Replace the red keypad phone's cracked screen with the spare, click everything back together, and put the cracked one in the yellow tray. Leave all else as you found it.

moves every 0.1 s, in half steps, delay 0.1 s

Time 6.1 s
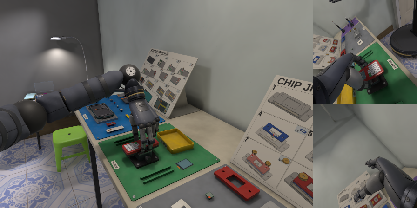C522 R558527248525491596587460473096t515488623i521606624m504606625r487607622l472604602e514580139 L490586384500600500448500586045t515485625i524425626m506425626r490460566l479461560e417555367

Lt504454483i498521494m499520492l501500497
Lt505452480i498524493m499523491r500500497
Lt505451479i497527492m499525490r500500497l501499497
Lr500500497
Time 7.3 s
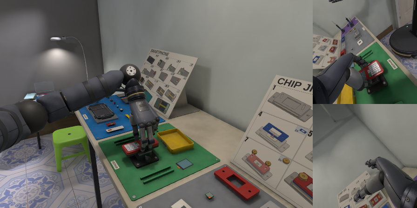C522 R558527248525491596587460473096t515488623i521606624m504606625r487607622l472604602e514580139 L490584385500600500448500586041t515481624i523425625m507425625r490459557l479459552e417555367

L499486498
L500492500500500500500r500499499l500500499
L502494501
L500492500
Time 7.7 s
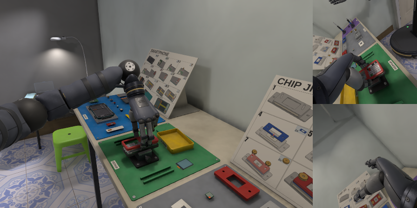C522 R558527248525491596587460473096t515488623i521606624m504606625r487607622l472604602e514580139 L490582385500600500448500586037t514479624i523428625m507425626r490458556l478458551e417554368

L500492500t507452477i498527491m498529488r500499500
L500496500
hold
hold
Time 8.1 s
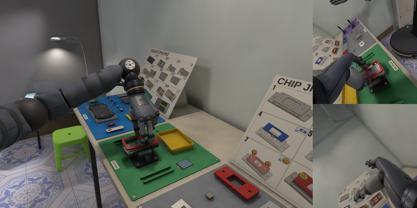C522 R558527248525491596587460473096t515488623i521606624m504606625r487607622l472604602e514580139 L490581385500600500448500586036t514477624i523428626m507425627r490457556l478458551e418554368

hold
L493494508t507459483i498526492m498528488
L487490521500498500500t506462486i499523493m498526489
L475492543500494500500t506465488i499522494m498525491
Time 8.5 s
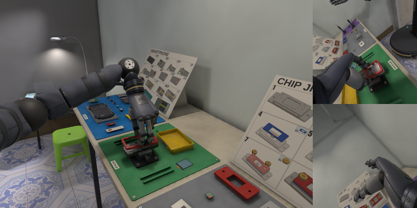C522 R558527248525491596587460473096t515488623i521606624m504606625r487607622l472604602e514580139 L489580386500600500448500586036t514477624i522428626m507425627r490457556l478458551e417554368

L464496565500492500500t506467489i499520494m499523491
L456502579500492500500t506467489m499522491e505476506
L455512583500492500500t505467490i499518495m499520492e513478506
L465538563502494501500t505468490i499517495
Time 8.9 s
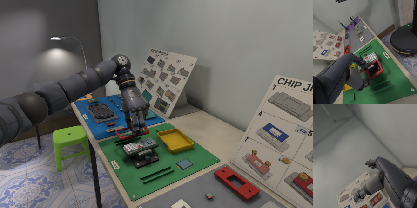C522 R558527248525491596587460473096t515488623i521606624m504606625r487607622l472604602e514580139 L481580401500600499443501582037t515479624i523429626m507426627r490457556l478458551e418551368

L482564534t505469490
L492562514
L497542503
L500524500t504470491m498519492
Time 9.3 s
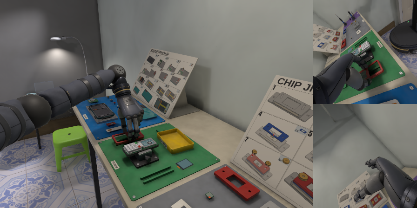C522 R558527248525491596587460473096t515488623i521606624m504606625r487607622l472604602e515581139 L477592408500600500442500581037t515479624i524429626m508426627r490457556l478458551e420552368

L501514498
hold
Li498515496m499518494
hold
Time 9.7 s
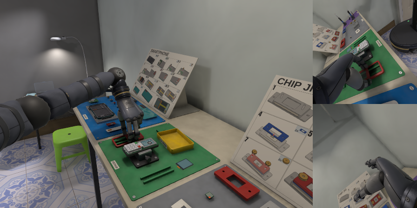C522 R558527248525490596587460473096t515488623i521606624m504606625r487607622l472604602e514581139 L477593407501600500442500581037t515480624i523429625m507426626r490457556l478458551e419553368

hold
Lt502484497i499507498m499509497
Lt500501500i501500500m500501500
Lt500502500i500498500m500498500
L502510501t500502500i500497500m500497500
Lt500503499i500495500m500495500
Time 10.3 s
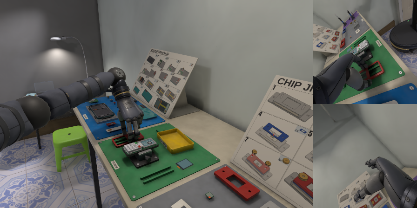C522 R558527248525490596587460473096t515488623i521606624m504606625r487607622l472604602e514581139 L477593407501600500442500581040t515483624i524429625m507426625r490457556l478458551e419553368

Lt500507500i500490501m500491501r500501502l500501501
Lt500508500i500486500m500487500r500502504l501503503
Lt500505500i500488500m499489500r500501503l501502505
Lm499496500r500501506
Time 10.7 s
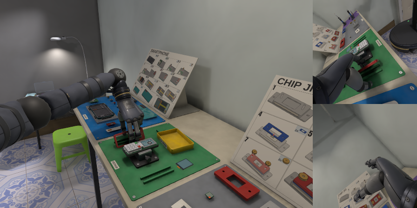C522 R558527248525491596587460473096t515488623i521606624m504606625r487607622l472604602e514581139 L477594407500600500442500581055t515489624i524419626m507418626r490458558l478460552e420553368

Li500501500m500502500
L500494500m500504500r500501505l500499503
L500490500r500500502
L500484500t500499500i500502500m500502500r500500502l500500502
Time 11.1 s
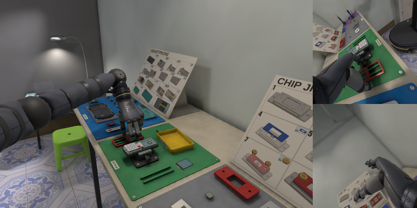C522 R558527248525491596587460473096t515488623i521606624m504606625r487607622l472604602e515581139 L477594408500600500442500581061t515490624i524415625m506415625r490460564l479461556e420553368

L500474500
L502456494l500500501
L503436482l500500501
L511440457500504500500
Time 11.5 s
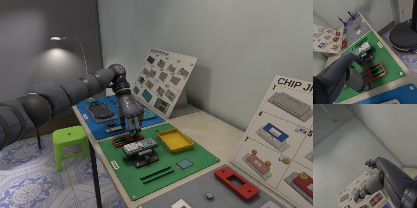C522 R558527248525491596587460473096t515488623i521606624m504606625r487607622l472604602e515581139 L477588407500600500442500581058t515490624i524417625m506417625r490460566l478460558e420551368

L518464426500506500500
L523488407500508500500e438456496
L523498407498508499500e445432496
L519504422496506499500e465424498
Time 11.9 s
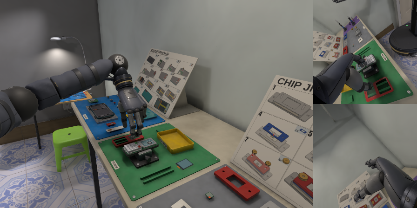C522 R558527248525491596587460473096t515488623i521606624m504606625r487607622l472604602e514581139 L480579393500600501445499584058t515490624i524417625m506417625r490460566l478460559e410545368

L513510450498504499500
L507510475
hold
L500502500
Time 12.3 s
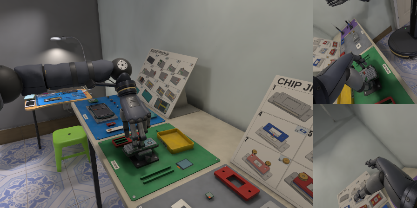C522 R558527248525490596587460473096t515488623i521606624m504606625r487607622l472604602e514581139 L483581381499600501448499586058t515490624i524417625m506417625r490460566l478460559e405533368

hold
hold
L499508502499502498500t500497500i500501500m500501500
L501516502t501488499i500506500m500506499r500500498l501500499
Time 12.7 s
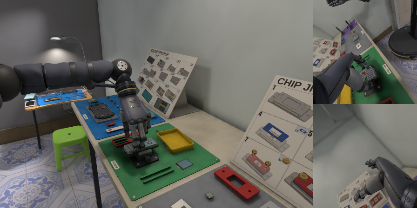C522 R558527248525491596587460473096t515488623i521606624m504606625r487607622l472604602e514581139 L483581381500600500448500585058t515490624i524417625m506417625r490460566l478460559e405532368

L502520501t500496500i500502500m500502500r500501500l501500500
L500518500t501487499i500507500m500507499r500500499l501500499
L498510499t500504501i500501500m500500501r500500501l500501501
Li501500500
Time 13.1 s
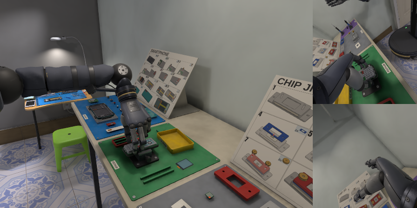C522 R558527248525491596587460473096t515488623i521606624m504606625r487607622l472604602e514581139 L484585381501600499449501586046t515482624i524421625m506421625r490460565l479460559e405534368

Li500498500l500500501
Lm500499500
L502500501t500495500i500504500m500505500
Li500505500
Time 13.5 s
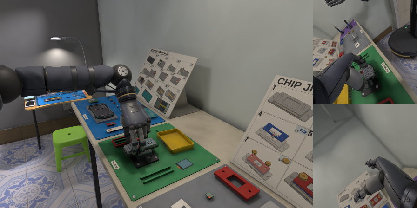C522 R558527248525491596587460473096t515488623i521606624m504606625r487607622l472604602e514581139 L483585381501600500449501586050t515486625i524421625m506421626r490460566l479461560e405533368

Lt500494500i500505500m500506500
Lt500495500i500505500m500506500
Lt500496500i500505500m500506500
Lt500496500i500505500m500501500
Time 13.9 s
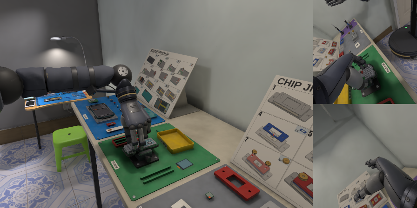C522 R558527248525491596587460473096t515488623i521606624m504606625r487607622l472604602e514581139 L484585381501600500449501586038t515479625i524427625m506427626r490460566l479461560e406534368

Lt500495500i500505500
Lt500496499i500501499m500504498
Lt500492498i499504499m500507498r500500498l500500498
Lt501489497i499506498m500509497r500500497
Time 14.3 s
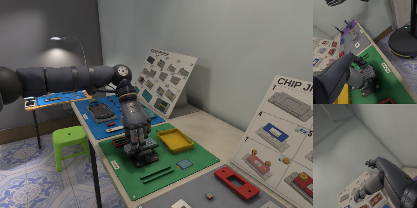C522 R558527248525491596587460473096t515488623i521606624m504606625r487607622l472604602e514581139 L484585381501600500449501586034t515477625i524429625m506427626r490460566l479461560e406534368

Li499506499l501500497
L498496499r500500497
L498490499t500490498r500500497l501499498
L501480496m499507498l500500498
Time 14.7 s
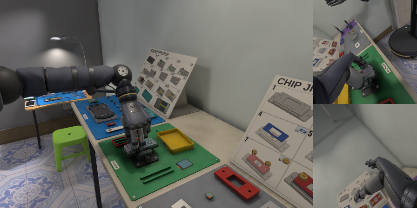C522 R558527248525491596587460473096t515488623i521606624m504606625r487607622l472604602e514581139 L484585381501600500449501586032t516476624i524429625m507429625r490460563l479461557e405533368

L508476488m499505499r500500497l500500498
L517480463
L531484438r500499497l500499498
L541492418
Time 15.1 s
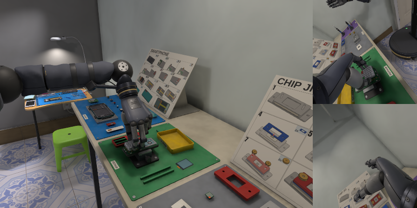C522 R558527248525491596587460473096t515488623i521606624m504606625r487607622l472604602e514581139 L485581378501600500449501586032t515477624i524430625m506430625r490460560l479460554e405533368

L542504412
L535532431r499499498l500499498
L524556453
L511556476
